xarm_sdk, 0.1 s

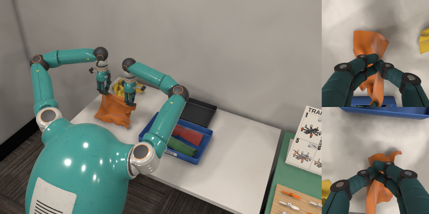R 483 41 131, 2 -2 -100, -99 -11 -2, 0, tips 0 -6 145, 12 4 146, -12 4 147. L 476 196 154, 4 -1 -100, 100 -4 4, 0, tips 0 7 145, 12 -3 147, -12 -3 146. Base. Camera -632 -590 1163, 71 29 -64, 42 -91 5
right.set_servo_cartesian([482.6, 40.7, 131.3, -178.9, -1.3, -83.5])
right.set_gripper_position(0)
right.move_thumb(0.0, -5.9, 145.1)
right.move_index(11.5, 3.7, 146.4)
right.move_middle(-11.5, 4.3, 147.3)
left.set_servo_cartesian([476.0, 195.7, 153.9, 178.0, 0.7, 87.5])
left.set_gripper_position(0)
left.move_thumb(0.0, 6.6, 145.2)
left.move_index(11.5, -2.9, 146.6)
left.move_middle(-11.5, -3.0, 146.0)
base.move(0.0, 0.0, 0.0)

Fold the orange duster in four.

right.set_servo_cartesian([495.2, 40.0, 120.3, -179.2, -0.9, -84.5])
right.move_thumb(0.0, 19.7, 128.7)
right.move_index(11.5, -15.7, 135.1)
right.move_middle(-11.5, -19.0, 134.3)
left.set_servo_cartesian([489.4, 195.5, 142.9, 178.2, 1.0, 87.4])
left.move_thumb(0.0, -18.8, 129.6)
left.move_index(11.5, 17.6, 135.1)
left.move_middle(-11.5, 15.4, 135.6)
